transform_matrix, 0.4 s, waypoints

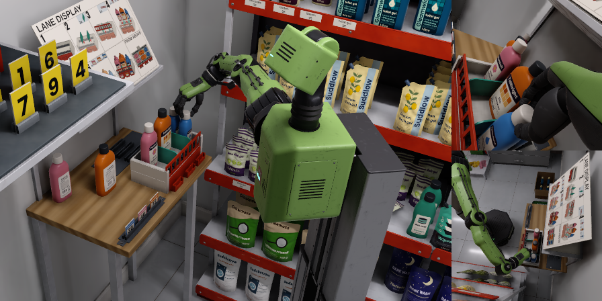R 195 -728 1054, 22 0 -98, 94 25 21, 25, tips 15 25 124, 23 65 125, 6 66 125, -10 43 56. Base. Camera 462 973 2125, -20 -79 -58, -98 19 7
matrix: -0.246 0.944 0.220 0.195 0.968 0.253 -0.003 -0.728 -0.058 0.213 -0.975 1.054; gripper: 0.025; thumb: 0.015 0.025 0.124; index: 0.023 0.065 0.125; middle: 0.006 0.066 0.125; ring: -0.010 0.043 0.056
base: 0.000 0.000 0.000

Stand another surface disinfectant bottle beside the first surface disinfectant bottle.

matrix: -0.247 0.943 0.221 0.195 0.967 0.254 0.000 -0.728 -0.056 0.213 -0.975 1.052; gripper: 0.031; thumb: 0.014 0.022 0.124; index: 0.024 0.069 0.125; middle: 0.006 0.069 0.125
